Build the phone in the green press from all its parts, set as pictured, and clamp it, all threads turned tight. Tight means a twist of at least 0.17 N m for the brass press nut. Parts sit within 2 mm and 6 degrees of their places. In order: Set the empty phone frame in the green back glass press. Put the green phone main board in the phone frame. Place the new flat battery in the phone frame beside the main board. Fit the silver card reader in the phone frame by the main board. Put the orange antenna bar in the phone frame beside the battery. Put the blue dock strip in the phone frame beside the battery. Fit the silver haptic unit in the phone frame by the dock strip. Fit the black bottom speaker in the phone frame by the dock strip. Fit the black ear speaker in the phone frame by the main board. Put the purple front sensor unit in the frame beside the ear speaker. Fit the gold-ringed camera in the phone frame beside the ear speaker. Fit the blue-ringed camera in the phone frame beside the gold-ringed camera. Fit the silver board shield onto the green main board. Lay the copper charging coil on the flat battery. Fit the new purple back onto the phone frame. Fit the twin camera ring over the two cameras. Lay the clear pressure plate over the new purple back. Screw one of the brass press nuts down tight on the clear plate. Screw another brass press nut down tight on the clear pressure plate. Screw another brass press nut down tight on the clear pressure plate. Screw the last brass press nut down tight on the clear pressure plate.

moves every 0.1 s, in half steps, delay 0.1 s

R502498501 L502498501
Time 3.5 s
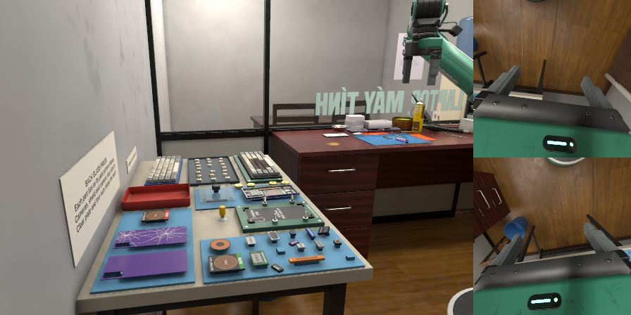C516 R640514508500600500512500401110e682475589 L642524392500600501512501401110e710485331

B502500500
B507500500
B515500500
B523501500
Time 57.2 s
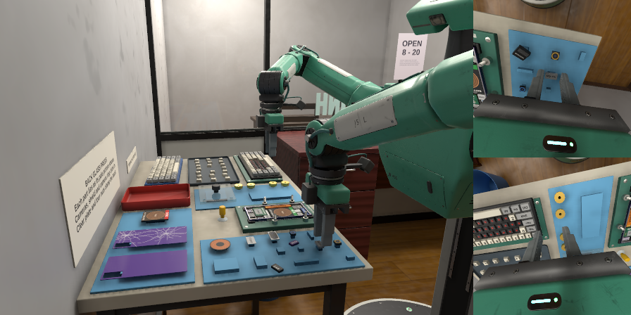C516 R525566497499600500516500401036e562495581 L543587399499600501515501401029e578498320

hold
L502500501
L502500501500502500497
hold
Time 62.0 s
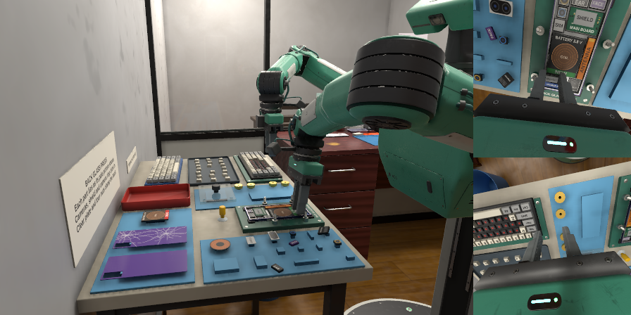C516 R525566497499600500516500401036e562495581 L537587435487599488484510598022e550505353

hold
L505500503
hold
L504498501500500500504
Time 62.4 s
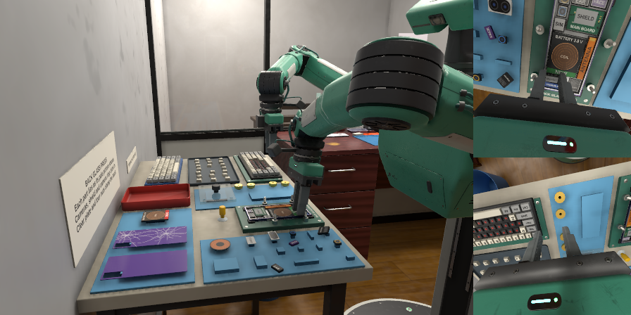C516 R525566497499600500516500401036e562495581 L537587435487599488484510598022e550505353

hold
hold
L501492498
L501486498
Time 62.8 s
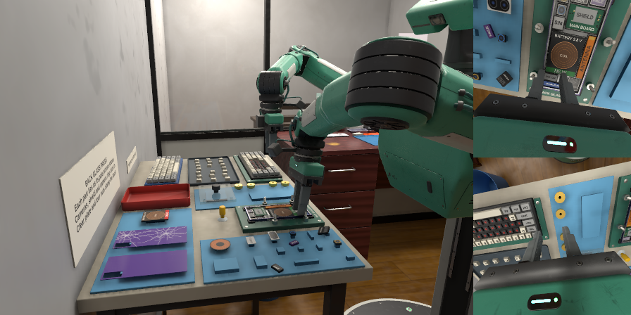C516 R525566497499600500516500401036e562495581 L537587435488598488484510598026e550505354

hold
hold
hold
hold
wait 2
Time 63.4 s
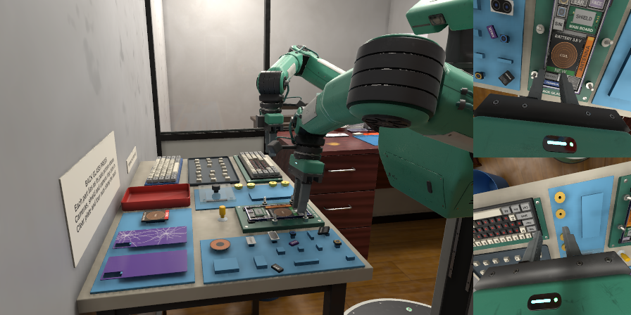C516 R525566497499600500516500401036e562495581 L537586435488599488484510598026e551505353

L503498497
hold
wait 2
L502490499
L502480499
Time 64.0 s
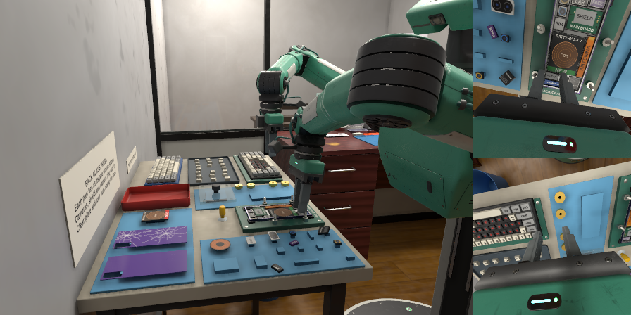C516 R525566497499600500516500401036e562495581 L537586435488599488484510598026e551505353

L503472497502494499500e509482495
L503470495504486499500
L504480493506470498500
L505492488507456496500
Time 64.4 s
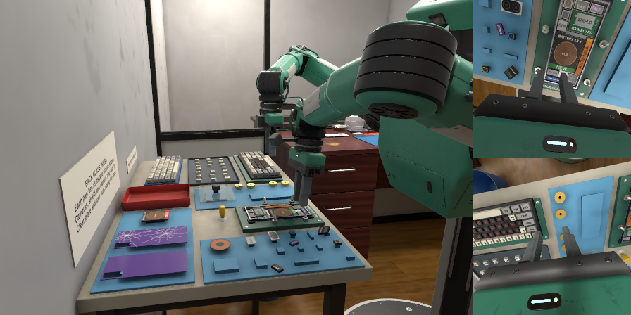C516 R525566497499600500516500401036e562495581 L538580434489599489477508597026e552501352

L508498483508442492500
L511500480508432490500e510504477
L513500478507426488500e514500474
L514498476505426488500
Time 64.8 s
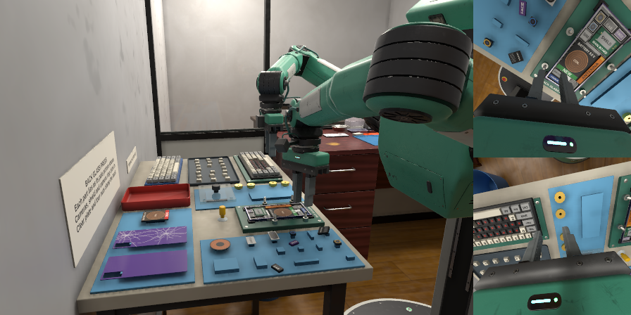C516 R525567497499600500516500401036e562495581 L539580431500600492438506578026e554502348

L514498474501426487500
L512500474498426486500e513500478
L512498476496426486500e513496480
L512496476494426487500e514496482
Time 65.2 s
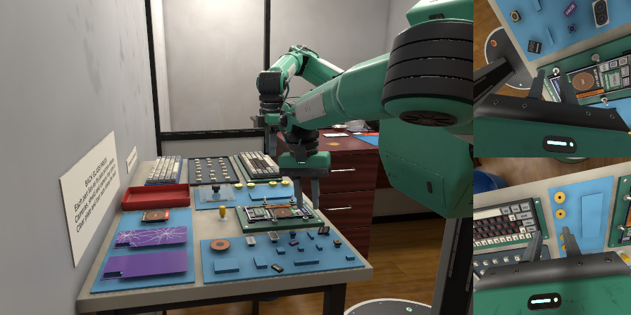C516 R525566497499600500516500401036e562495581 L541580426513599496407513535026e557502342

L514498476492428486500e514498482
L514500476491428484500e513496486
L514500476489428482500e513494486
L512498476485428481500e511494487
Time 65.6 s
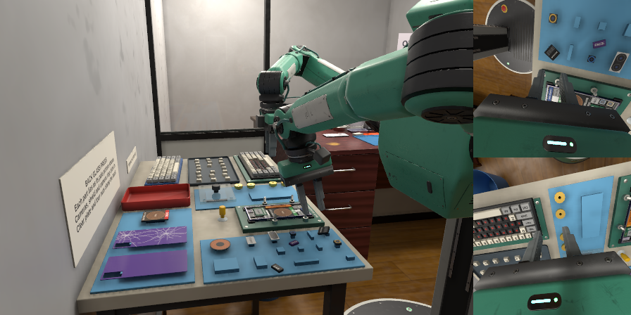C516 R525566497499600500516500401036e562495581 L544580421525597500405525482026e560501338

L512498476482430480500e510494491
L512498476480432480500e510492491
L511498478478434481500e507492496
L510498483479440483500e506492498
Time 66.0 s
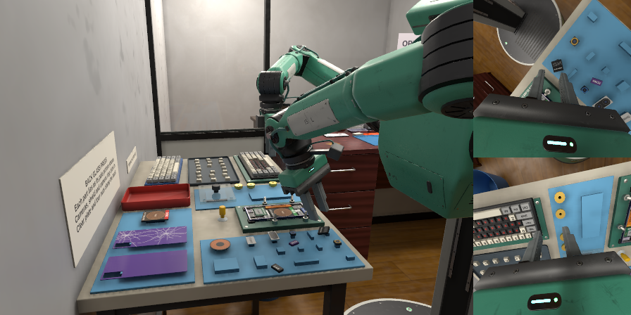C516 R525566497499600500516500401036e562495581 L546580416537593504431531435026e563499335

L509502487483452484500e502494501
L506506492487466489500
L505516495492482494500
L503524497498492499500
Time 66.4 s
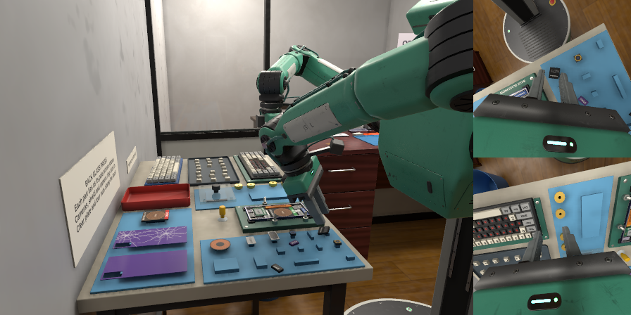C516 R525566497499600500516500401036e562495581 L547581414545589506458527413026e564497335

L501526498500498500500
L502520499
L502512499
hold
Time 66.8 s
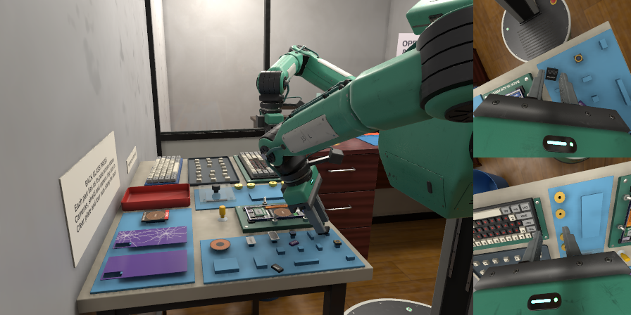C516 R525566497499600500516500401036e562495581 L547586414545589507460527413026e562500335

hold
L502498499
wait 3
L501498502
hold
L502498499
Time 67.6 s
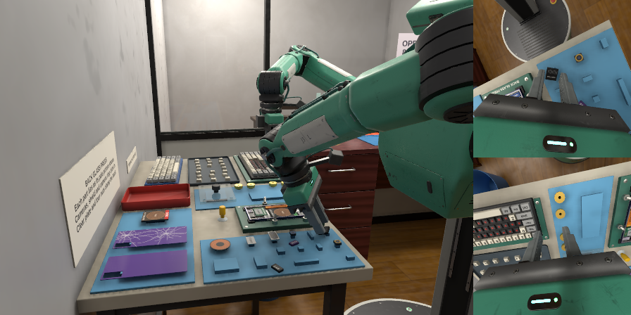C516 R525566497499600500516500401036e562495581 L547586414545589506459527413026e562500336

hold
hold
L506506500
L511514501
hold
